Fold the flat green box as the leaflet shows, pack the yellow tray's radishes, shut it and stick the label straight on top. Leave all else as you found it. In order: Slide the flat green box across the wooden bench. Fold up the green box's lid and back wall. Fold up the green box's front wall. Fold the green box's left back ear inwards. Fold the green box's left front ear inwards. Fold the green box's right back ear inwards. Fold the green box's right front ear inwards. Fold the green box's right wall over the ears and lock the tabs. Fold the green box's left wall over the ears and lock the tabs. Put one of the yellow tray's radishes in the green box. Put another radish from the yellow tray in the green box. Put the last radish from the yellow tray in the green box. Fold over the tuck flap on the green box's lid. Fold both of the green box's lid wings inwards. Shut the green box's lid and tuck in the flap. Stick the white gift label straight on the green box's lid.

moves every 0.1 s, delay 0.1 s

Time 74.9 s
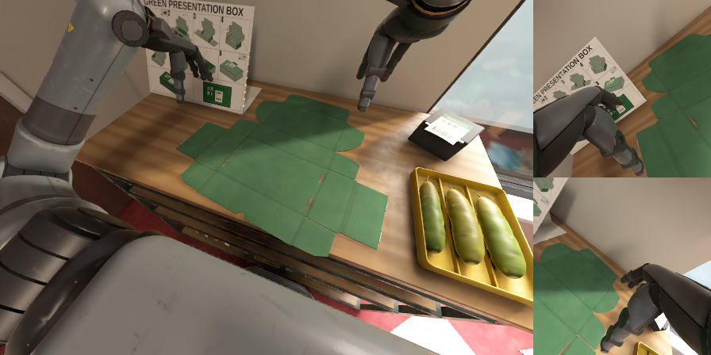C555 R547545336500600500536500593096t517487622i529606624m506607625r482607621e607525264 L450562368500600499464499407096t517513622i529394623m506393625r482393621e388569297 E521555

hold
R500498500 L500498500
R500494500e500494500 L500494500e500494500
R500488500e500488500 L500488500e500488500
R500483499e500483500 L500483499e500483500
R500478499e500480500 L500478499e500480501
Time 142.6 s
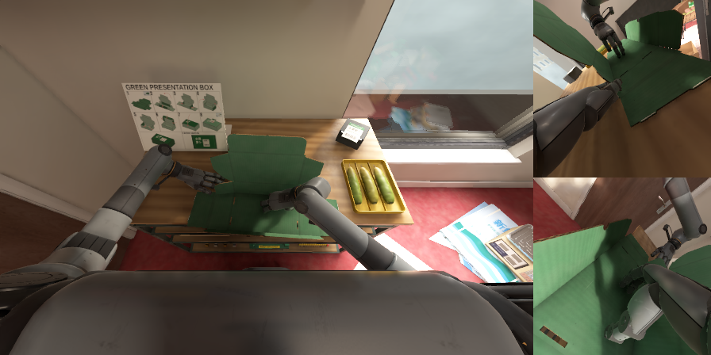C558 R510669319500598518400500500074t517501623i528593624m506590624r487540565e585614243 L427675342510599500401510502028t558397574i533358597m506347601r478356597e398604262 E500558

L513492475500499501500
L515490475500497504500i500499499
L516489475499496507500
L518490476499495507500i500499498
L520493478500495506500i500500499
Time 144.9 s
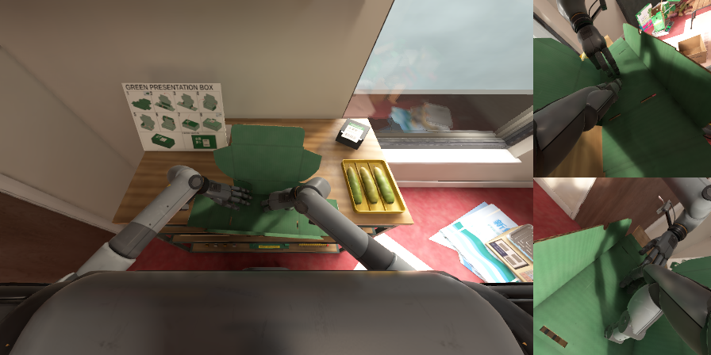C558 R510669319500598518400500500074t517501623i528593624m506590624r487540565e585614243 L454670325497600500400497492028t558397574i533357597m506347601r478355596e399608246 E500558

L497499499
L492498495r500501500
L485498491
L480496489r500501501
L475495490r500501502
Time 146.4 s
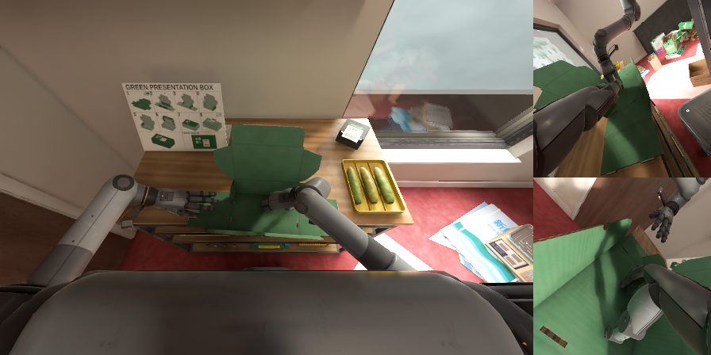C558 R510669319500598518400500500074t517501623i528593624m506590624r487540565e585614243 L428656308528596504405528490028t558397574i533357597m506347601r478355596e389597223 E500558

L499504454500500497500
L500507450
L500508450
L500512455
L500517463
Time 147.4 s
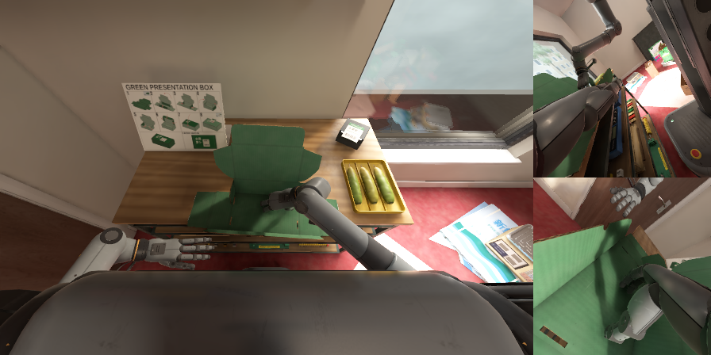C558 R510669319500598518400500500074t517501623i528593624m506590624r487540565e585614243 L427673275531595504405531490028t558397574i533357597m506347601r478355597e397592200 E500558

L500509522
L501504526
L502502528
L504500531r500501500
L506499533r500500499
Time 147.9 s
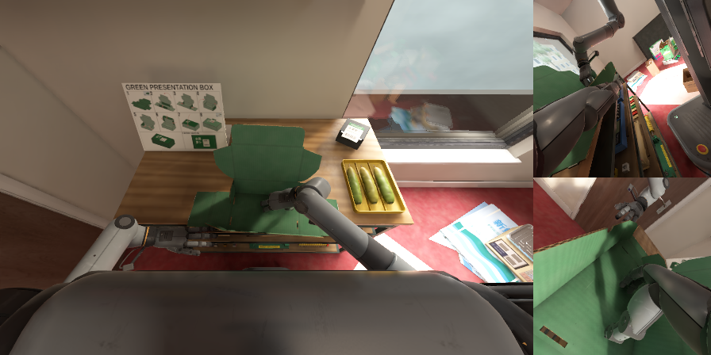C558 R510669319500598518400500500074t517501623i528593624m506590624r487540565e585614243 L428676287531595504405531490028t558397574i533357597m506347601r478355597e396597209 E500558

L510497532501499501500r500501500
L514495530502500503500r500498497
L519492528503501507500
L522491526505502510500
L525492523507502512500
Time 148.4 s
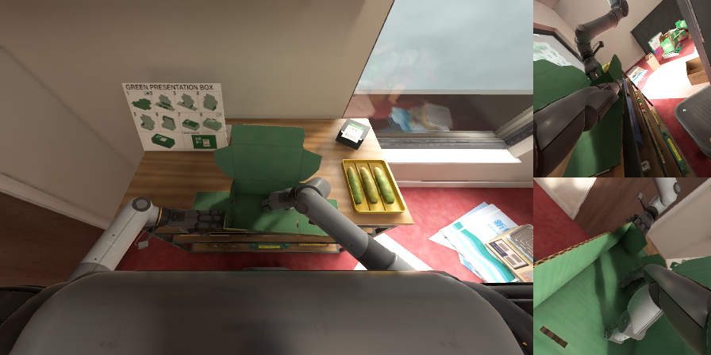C558 R510669319500598518400500500074t517501623i528593624m506590624r487540565e586614243 L436673304522597508403523493028t558397574i533357597m506347602r478359601e395602221 E500558

L527493521507502513500
L529495519508503514500i500499499
L529497517508503515500
L528500512507502513500i500499498
L526501507506502509500i500500499
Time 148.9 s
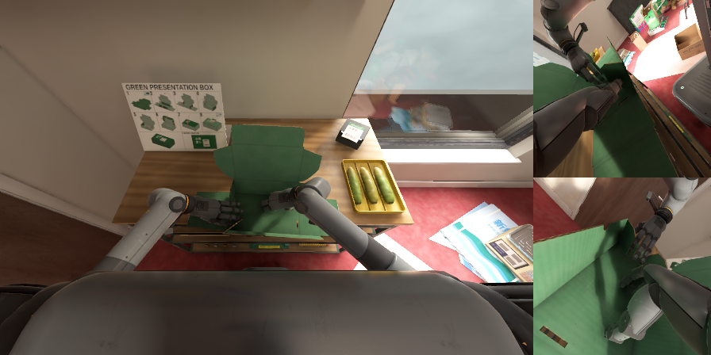C558 R510669319500598518400500500074t517501623i528593624m506590624r487540565e585614243 L450671313498598521400498500028t558397574i533357597m506347601r478359601e398606226 E500558

L523502502504501505500i500499499e512509500
L520503498t502500500i500499500e512508497
L515503496i500500501
L509502498t501500500
L504501500i500501501
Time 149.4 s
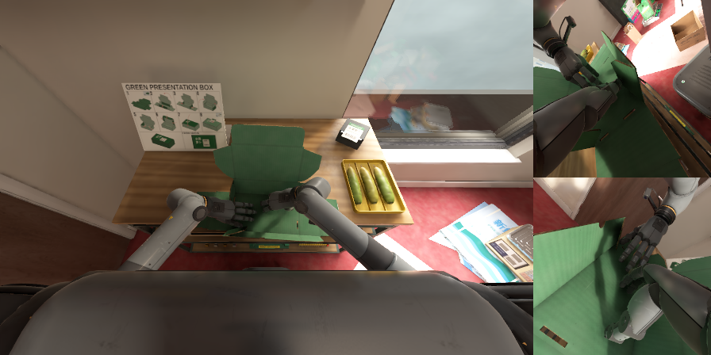C558 R510669319500598518400500500074t517501623i528593624m506590624r487540565e585614243 L459671313494597524400494500028t559397574i533357596m506347601r478359601e402609226 E500558

hold
hold
hold
L497499503
L494496506t499500501
L491489510499500500500
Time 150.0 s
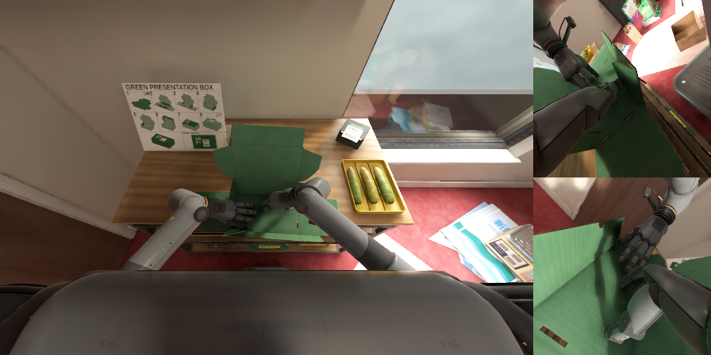C558 R510669319500598518400500500074t517501623i528593624m506590624r487540565e585614243 L458671313494597524400494500028t558397574i533357597m506347601r478359601e402609227 E500558

L488483511497499500500t500500501
L487476509493498499500t501501500
L488471507491496499500t499500500
L491468503490494498500t497498500
L496468499490493497500t494497500i500499499e498499504
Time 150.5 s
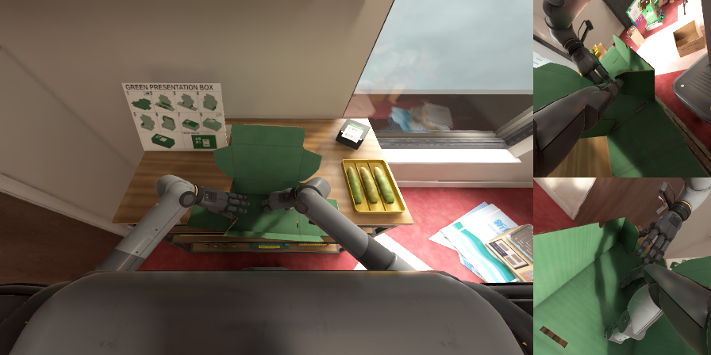C558 R510669319500598518400500500074t517501623i528593624m506590624r487540565e585614243 L453660316495599516400495498030t560398575i533357597m506347601r478358601e398607231 E500558

L504472491493490496500t499499499i500500499
L512476483496486495500i500501500
L516480479498485495500
L518482479500486495500e516502466
L516487484500489496500e533511467
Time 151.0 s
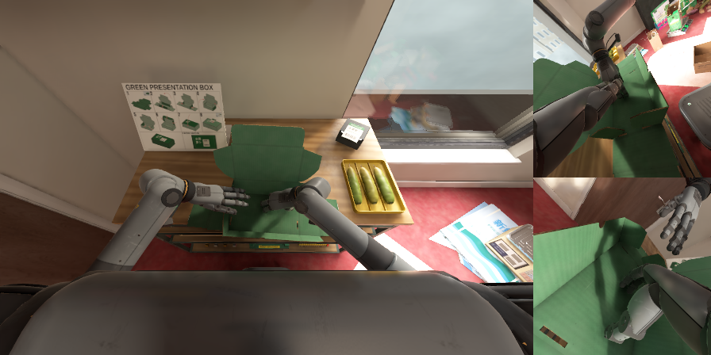C558 R510669319500598518400500500074t517501623i528593624m506590624r487540565e585614243 L456645309501600505403502477027t557396574i533358596m506347601r478358601e399607224 E500558

L510492490500492498500e546517474
L504496496500496499500e533511486
Le512504496
hold
hold
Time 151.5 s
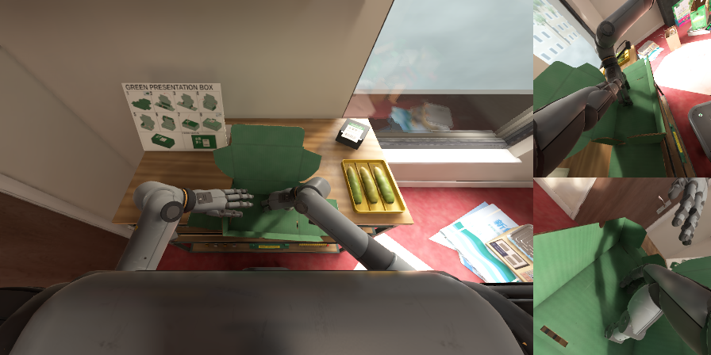C558 R509669319500598518400500500074t517502623i528593624m506590624r487540565e585614243 L460641304504600506407506465027t558396574i533358596m506347601r478358601e414611213 E500558

hold
Lt510506503i499504506m500503503
Lt522529518i499511512m500513511r502522514
Lt517558536i497525521m500528519r507571515
Lt486582545i497527519m500533518r508597482
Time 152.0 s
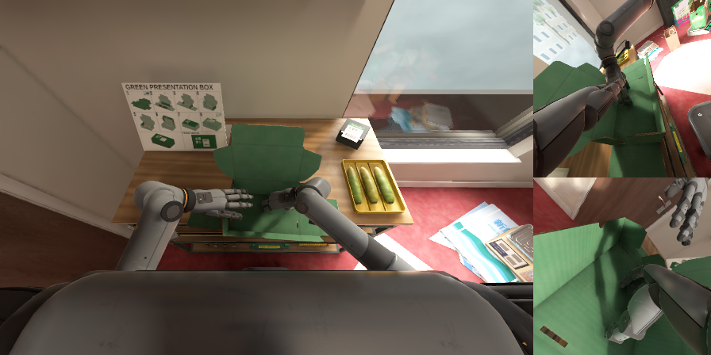C558 R510668319500598518400500500074t517501623i528593624m506590624r487540565e585614243 L460641304504600506406506465035t574411583i532365605m506355609r480370611e414611213 E500558

Lt441591532m500529512r506575454
Li499510506m500519506r502532455
Lt465532501i499508504m500511502
Lt488512497r500501493
Lt494505499r500500495
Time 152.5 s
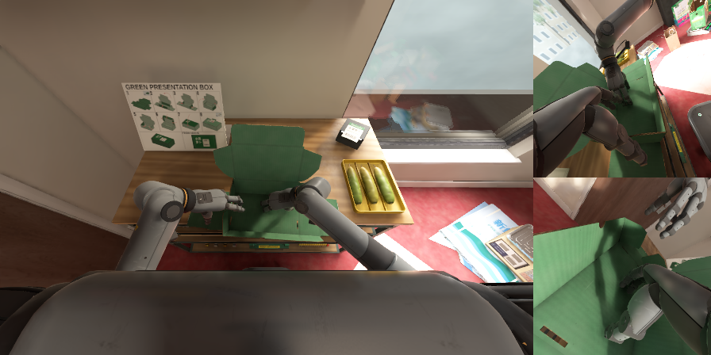C558 R510668319500598518400500500074t517501623i528593624m506590624r487540565e585614243 L460641304504600506406506465096t522509623i529391622m506392625r487460571e414611213 E500558

L501503502
L500510502500498500500r500499498
L501517501499496500500
L505522497499492500500
L510522493500488500500
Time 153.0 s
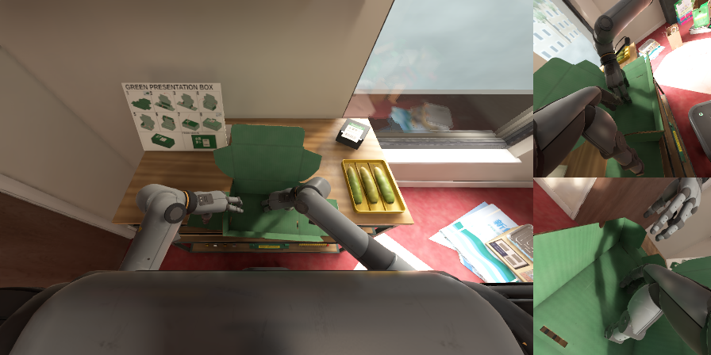C558 R510668319500598518400500500074t517501623i528593624m506590624r487540565e585614243 L460645304504600505408506462096t517513622i529394623m506393625r487460567e415611211 E500558

L515517486500485501500
L519512483499483502500e534490467
L522514487498482502500
L524519494497484503500e527496487
L522522504496488505500e508506507
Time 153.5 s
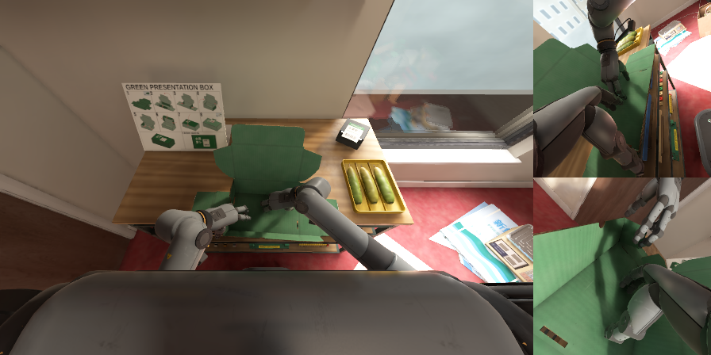C558 R510669319500598518400500500074t517501623i528593624m506590624r487540565e585614243 L470655296500600503424502436096t517513622i529394623m506393625r487460567e432607196 E500558

L516522513495492506500e499514521
R502513500 L509519519495496505500e499517528
L504516520495498505500t500498501e495515531
L502515517496499504500e490511526
L500513512497500502500t500497501e493507517
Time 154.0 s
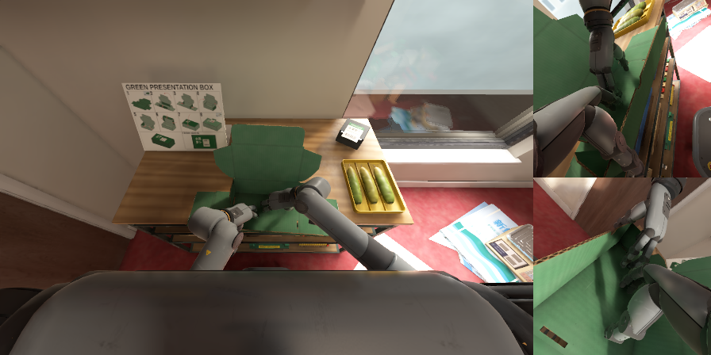C558 R510669319500598518400500500074t517501623i528593624m506590624r487540565e585614243 L476664301490599495431490428096t517515621i529394623m506393625r487460567e431613207 E500558

L500511506e498503507
L500508505
L500508505t498494502
L499506505
Lt497493502
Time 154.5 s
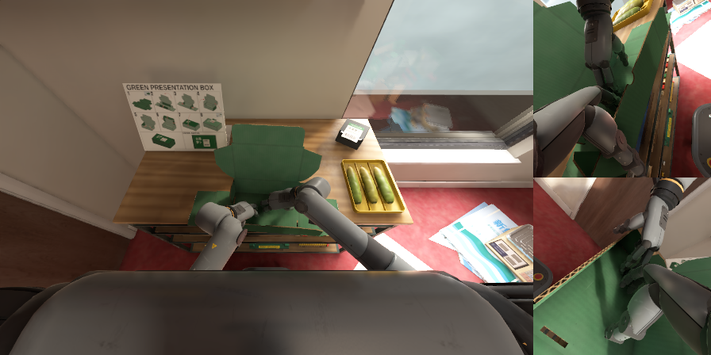C558 R510669320500598519400500500074t517501623i528593624m506590624r487540565e585614244 L476668304488599494432487428096t519516621i529394623m506393625r487460567e430615211 E500558

Lt497494502
L499506504m500499500
L498507503t497495501
L498508503
hold
L497508503
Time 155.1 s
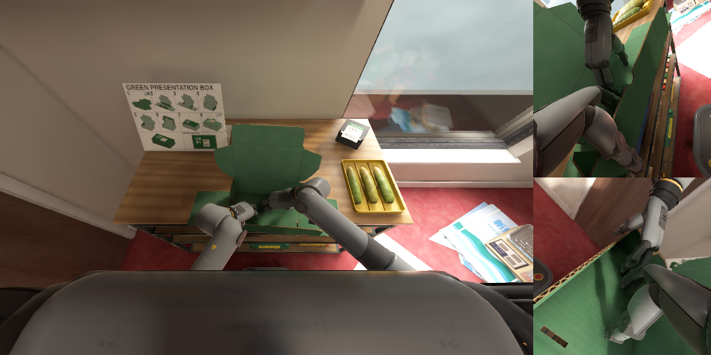C558 R510669319500598519400500500074t517501623i528593624m506590624r487540565e585614243 L476668304489599495432488428096t517510622i529394623m506394624r487460567e430615211 E500558

L497509502t497499500
Lm500498500
Lt498500500
Lm500497501
Lt499500500
hold
L497509502t499499500
Lm500496500
L497510502t499500499
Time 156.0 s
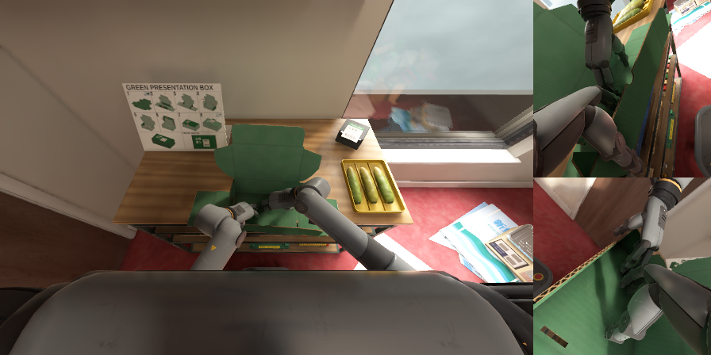C558 R510669319500598519400500500074t517501623i528593624m506590624r487540565e585614243 L476668304489599496432489428096t516512622i529394623m506394625r487460567e429615210 E500558

R503508500499501500500
R503502501498504500500 Lt499499499m500495500
R507491502498507500500 Lt500497500
R512479503499509501500 L497509501496500502500t500496501m500495500
R523474500498507502500t500499500m500501500r500500502
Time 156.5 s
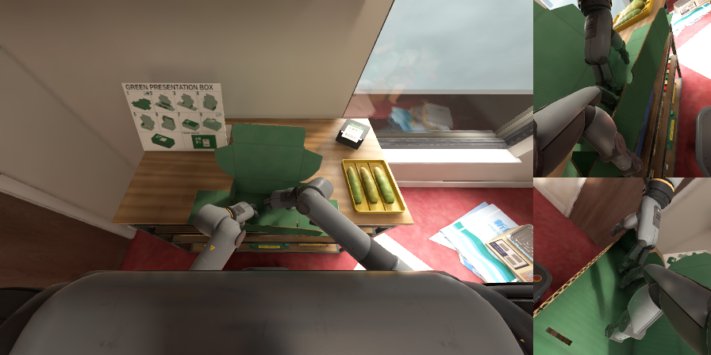C558 R512664319501599517401499510071t517503623i528591625m506590624r487540565e586614239 L476668304490599496431490428096t516510621i529394623m506393624r487460567e429614209 E500558

R535477496496504502500 L497509499m500495501
R528486497e516490490 L498510500m500496501
R512496500 L498510500t501500500
R501501502499500500500 Lt501500500
hold
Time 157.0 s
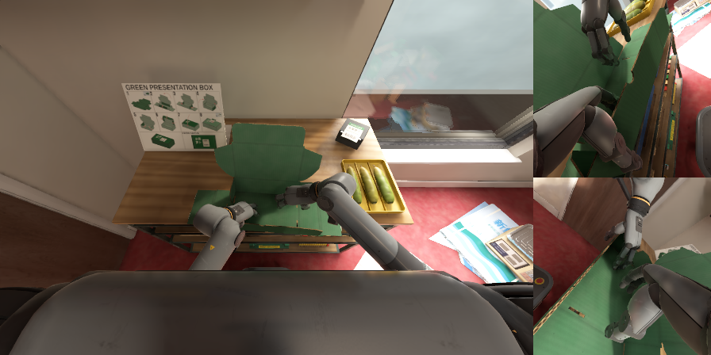C558 R523657317499599513401497514072t517502623i528591625m506591624r487540567e592610235 L476668304490599496432491428096t517508622i529394623m506393624r487460567e429614210 E500558

hold
hold
hold
R519494501498500501500 Lm500497501
R539487500496499502500
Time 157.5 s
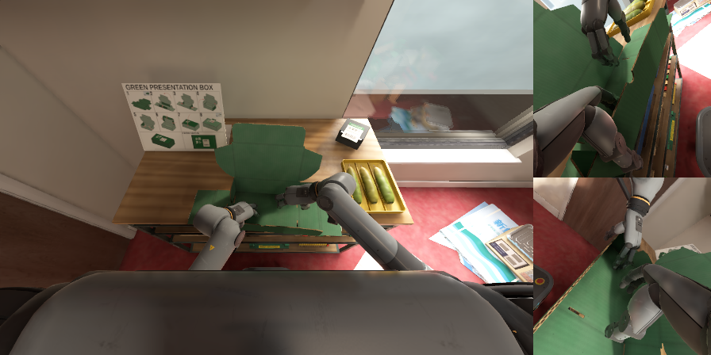C558 R526656317499599512401497514072t517502623i528591625m506591624r487540567e594609235 L476668304491599496431491428096t518508622i529394623m506392624r487460567e429614210 E500558

R550490499495499502500e524481490
R553496500496499502500e519482489
R554501501497499502500e517483490
R554502502497498502500e515484492
R554503502497498502500
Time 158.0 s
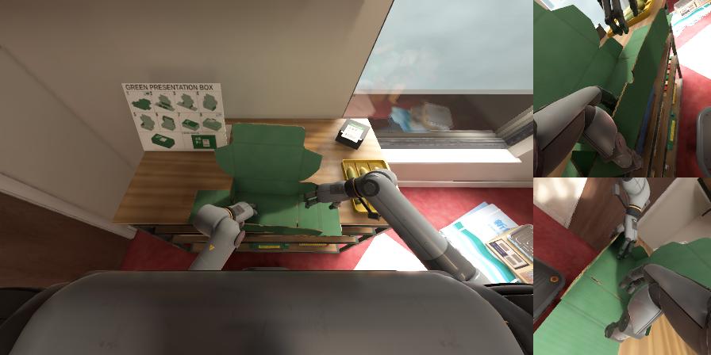C558 R553653316494600506401493511072t517502623i528591625m506591624r487540567e605599229 L476668304491599496431491428096t518508622i529394623m506393625r487460567e429614210 E500558

R554503502497499502500
R552504501497499502500
R547503501497499501500
R535503502497499501500 Lm500497500
R523502503
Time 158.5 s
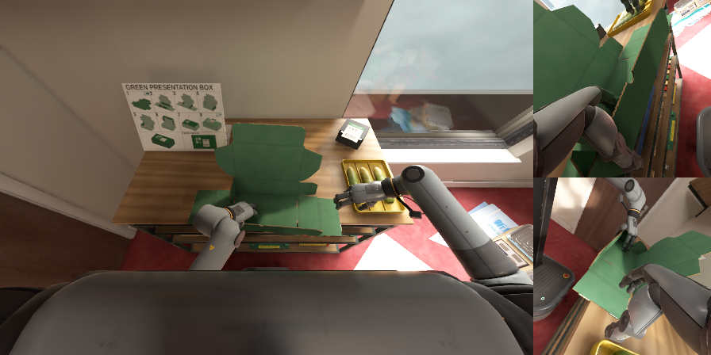C558 R579653315489599502401489510073t517502623i528591625m506591624r487540567e609593229 L476668304491599496431491428096t518508622i529394623m506393625r487460567e429614210 E500558

R511501502
R503501501
hold
hold
Lt499500500
R499501503
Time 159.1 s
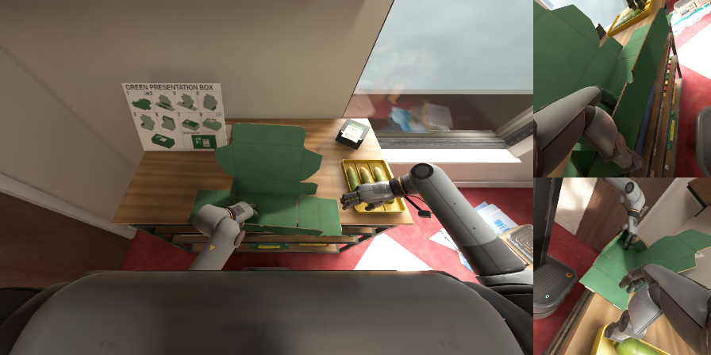C558 R582653315490599501401490510073t517502623i528591625m506591624r487540567e610593229 L476668304490599496431491428096t518509622i529394623m506393624r487460567e429614210 E500558

R499502504
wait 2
Lt500499500
Lm500498501
hold
Rt501500500i500501500
Rt519511502i501511498m500505501r500500501
Rt547535494i502522494m500522500r500501518
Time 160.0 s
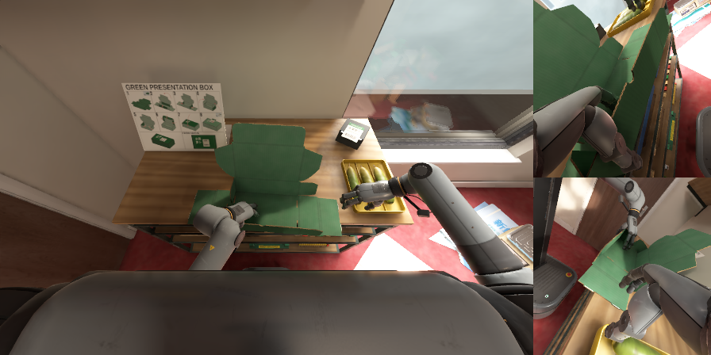C558 R582654315490599501401490510073t521504624i528594624m506592625r487540567e610593230 L476668304490599496431491428096t517508622i529394623m506393624r487460567e429614210 E500558

Rt555561476i504538483m500543491r498531548
Rt534576458i504539477m500550480r494582543 Lm500498502
Rt494571456i503524483m500537479r491600510
Rt481544472i501511490m500517488r493574482
Ri501504495m500507493
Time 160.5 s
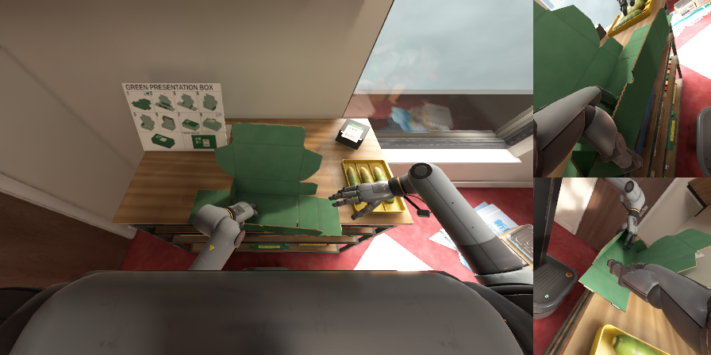C558 R582654315490599501401490510035t571592580i533637602m506648606r480627612e610593230 L476668304491599497431491428096t517508622i529394623m506393625r487460567e429614210 E500558

Rt494505497i501505495r499509492
Rt497502499m500502497r500503497
Lm500497500
Rr500501498
Rr500502497
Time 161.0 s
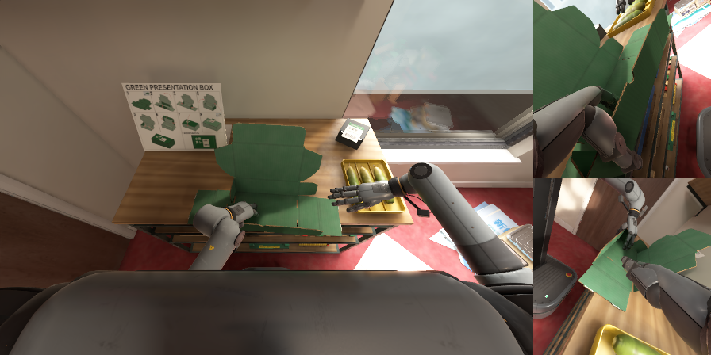C558 R582654315490599501401490510029t558603574i533643597m506653601r478642600e610593230 L476668304491599496431491428096t517508622i529394623m506393625r487460567e429614210 E500558

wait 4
Rr500503497
Lt501500500
Rr500503496
Rr500502497
Rr500500499
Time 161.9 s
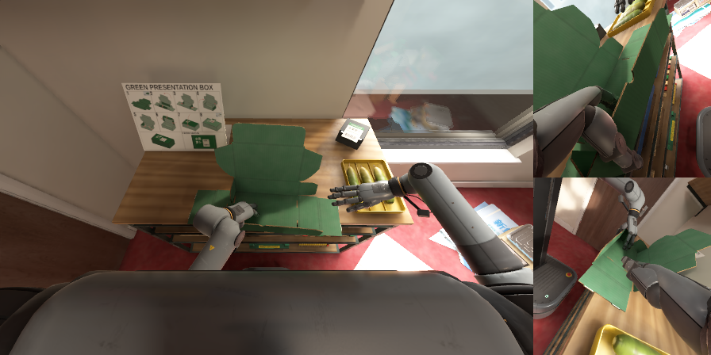C558 R582654315490599501401490510029t558603574i533643597m506653601r478645596e610593230 L476668304491599496431491428096t518508622i529394623m506393625r487460567e429614210 E500558

Lt499500500
Rr500499501
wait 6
Lm500498500
hold
hold
R501506507
R502512514 Lm500498501
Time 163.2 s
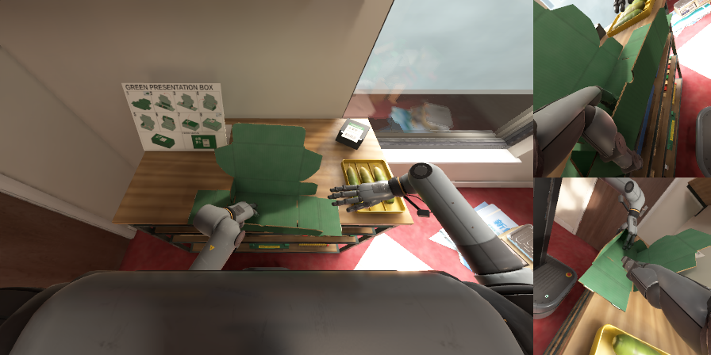C558 R582654316490599501401490510029t558603574i533643597m506653601r478644597e610593230 L476668304490599496431491428096t518508622i529394623m506392624r487460567e429614210 E500558

R504520524
R506528533
R506532538 L498510499m500499502
R504531540500501500500 Lt499500500
R501526541
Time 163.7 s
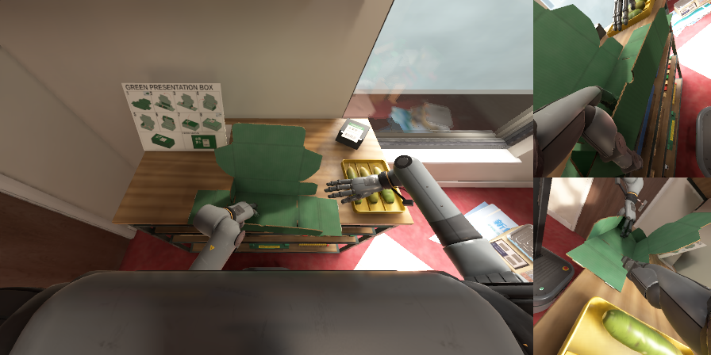C558 R585669333489599501401489511029t558603574i533643597m506653601r478644597e604599250 L476668304490599496431491428096t518508622i529394623m506393624r487460567e429614209 E500558

R498521540
R492514535500500499500
R487509528
R482505517
R478503506
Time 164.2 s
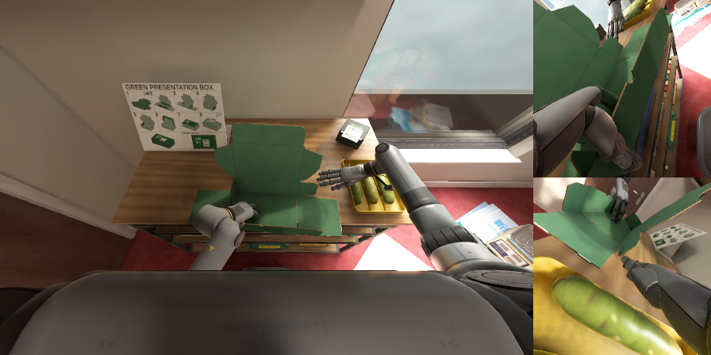C558 R581675348489599501401489511029t558603574i533643597m506653601r478644597e596600267 L476668304491600497431491428096t517508622i529394623m506393625r487460567e429614209 E500558

R477501497
R479501492 Lm500498501
R485501487
R491500482
R496498479
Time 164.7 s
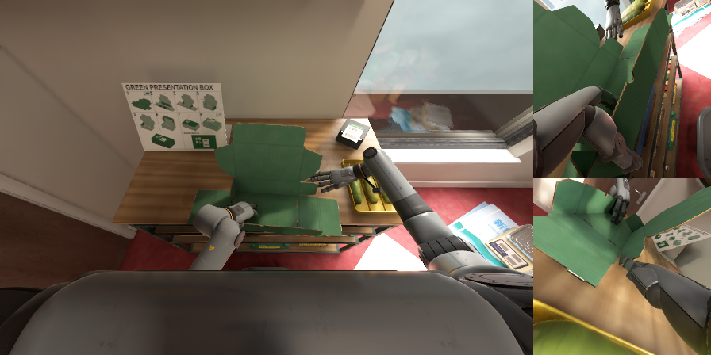C558 R571675343490600501401490511029t558603574i533643597m506653601r478644597e596604260 L476668304491600497431491428096t517508622i529394623m506393625r487460567e429614209 E500558

R497496477 Lt500500501
R495494476i500497503
R492493476
R488493477500501500500i500498501 Lt501499500
R484492478499501499500i500501498
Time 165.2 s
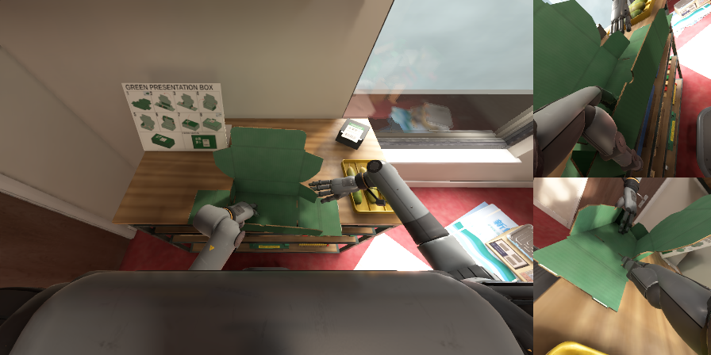C558 R567672329490600501401490512027t558603574i533639600m506653601r478644597e600604245 L476668304491600497431491428096t517509622i529394623m506393625r487460567e429614209 E500558

R483490478499503496500i500503496
R482489478499505493500i500504495
R479490479498505493500 Lm500497501
R477492482498505494500i500502498m500501500
R474496488499503496500i500501500
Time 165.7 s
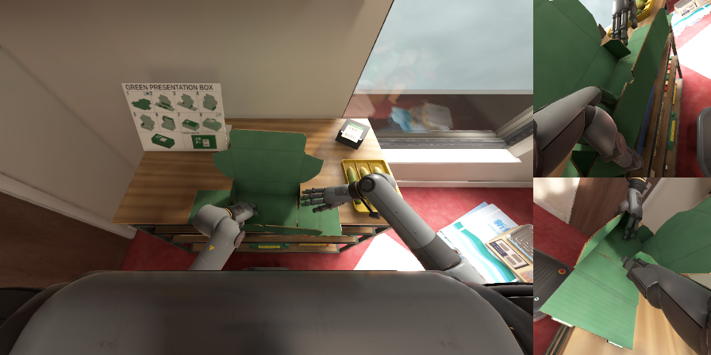C558 R556667317501600499402502520028t558603574i533643595m506652603r478644597e601602233 L476668304491600497431491428096t518508622i529394623m506393625r487460567e429614210 E500558

R472500493500501498500i500500501m500501499
R471502500m500499501
R473503506m500500499 Lt499500500
R478504512m500499500 Lm500498500
R483506514r500501499
